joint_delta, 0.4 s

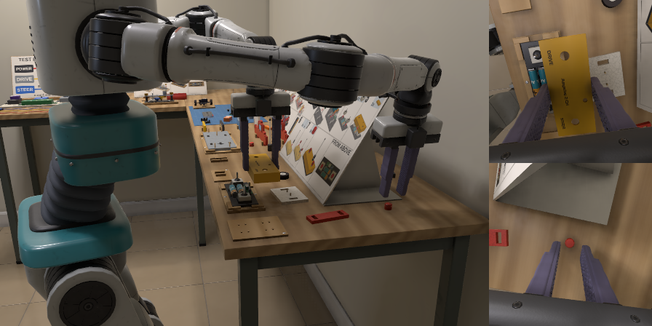R joints 81 39 -86 62 -86 78 125, 594 -265 51, 4 20 -98, 98 -22 0, 30. L joints 96 3 -101 94 -85 80 -16, 379 -56 84, 0 1 -100, 96 -28 0, 58. Torso joints 364. Base. Camera -82 -941 401, 41 86 -30, 90 -43 -2

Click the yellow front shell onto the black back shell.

R500500500501500500500500 L500505500515497496510494
